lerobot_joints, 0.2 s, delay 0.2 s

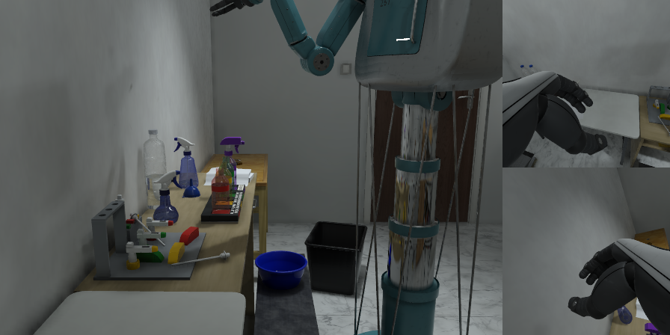R joints 22 12 8 128 -43 -93 103, 452 -476 1432, 85 -37 -37, -39 -92 0, 33, tips 15 23 124, 21 71 125, 4 71 125. L joints 17 49 22 101 71 -88 22, 448 430 1360, 9 -53 -85, -98 -17 0, 50, tips 15 -14 124, 24 -79 125, 6 -79 125. Torso joints 623. Base. Camera 997 957 1225, -41 -89 -21, -90 43 -2
{"right_j1.pos": 22.1, "right_j2.pos": 12.1, "right_j3.pos": 8.1, "right_j4.pos": 128.2, "right_j5.pos": -43.2, "right_j6.pos": -93.5, "right_j7.pos": 102.8, "right_grip.pos": 35, "right_thumb_x.pos": 15.1, "right_thumb_y.pos": 22.6, "right_thumb_z.pos": 124.0, "right_index_x.pos": 21.0, "right_index_y.pos": 71.0, "right_index_z.pos": 125.1, "right_middle_x.pos": 4.2, "right_middle_y.pos": 70.8, "right_middle_z.pos": 124.8, "left_j1.pos": 17.3, "left_j2.pos": 48.8, "left_j3.pos": 22.4, "left_j4.pos": 101.3, "left_j5.pos": 70.8, "left_j6.pos": -88.5, "left_j7.pos": 22.1, "left_grip.pos": 52, "left_thumb_x.pos": 15.2, "left_thumb_y.pos": -14.5, "left_thumb_z.pos": 124.4, "left_index_x.pos": 23.8, "left_index_y.pos": -79.2, "left_index_z.pos": 125.3, "left_middle_x.pos": 5.9, "left_middle_y.pos": -79.2, "left_middle_z.pos": 125.3, "t1.pos": 623.2, "forward.pos": 0.0, "left.pos": 0.0, "turn_left.pos": 0.0}

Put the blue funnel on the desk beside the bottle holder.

{"right_j1.pos": 22.2, "right_j2.pos": 12.0, "right_j3.pos": 7.7, "right_j4.pos": 127.7, "right_j5.pos": -43.5, "right_j6.pos": -93.4, "right_j7.pos": 102.9, "right_grip.pos": 35, "right_thumb_x.pos": 15.3, "right_thumb_y.pos": 22.3, "right_thumb_z.pos": 124.1, "right_index_x.pos": 21.0, "right_index_y.pos": 71.2, "right_index_z.pos": 125.2, "right_middle_x.pos": 4.2, "right_middle_y.pos": 71.0, "right_middle_z.pos": 124.9, "left_j1.pos": 17.7, "left_j2.pos": 48.9, "left_j3.pos": 21.9, "left_j4.pos": 100.5, "left_j5.pos": 70.7, "left_j6.pos": -88.3, "left_j7.pos": 21.8, "left_grip.pos": 52, "left_thumb_x.pos": 14.8, "left_thumb_y.pos": -14.7, "left_thumb_z.pos": 124.8, "left_index_x.pos": 24.1, "left_index_y.pos": -78.8, "left_index_z.pos": 125.2, "left_middle_x.pos": 5.9, "left_middle_y.pos": -79.2, "left_middle_z.pos": 125.4, "t1.pos": 623.2, "forward.pos": 0.9, "left.pos": 1.1, "turn_left.pos": 0.0}
